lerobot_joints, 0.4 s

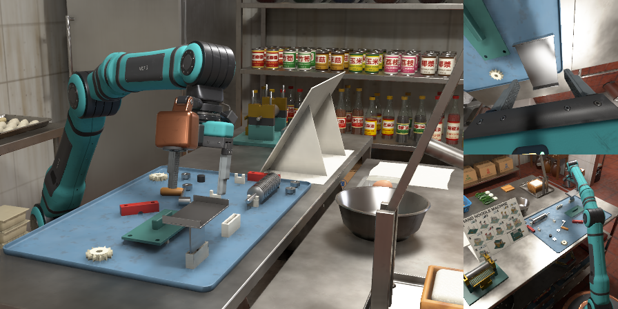R joints 28 34 48 -12 90 57, 869 -479 156, 2 -24 -97, 100 8 0, 90. Base. Camera 1422 -1436 495, -43 87 -25, 89 45 0
{"j1.pos": 27.9, "j2.pos": 33.8, "j3.pos": 48.2, "j4.pos": -11.7, "j5.pos": 90.1, "j6.pos": 56.9, "grip.pos": 82, "forward.pos": 0.0, "left.pos": 0.0, "turn_left.pos": 0.0}

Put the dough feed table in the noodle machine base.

{"j1.pos": 27.8, "j2.pos": 32.9, "j3.pos": 54.1, "j4.pos": -11.8, "j5.pos": 85.2, "j6.pos": 58.0, "grip.pos": 82, "forward.pos": 0.0, "left.pos": -0.1, "turn_left.pos": 0.0}
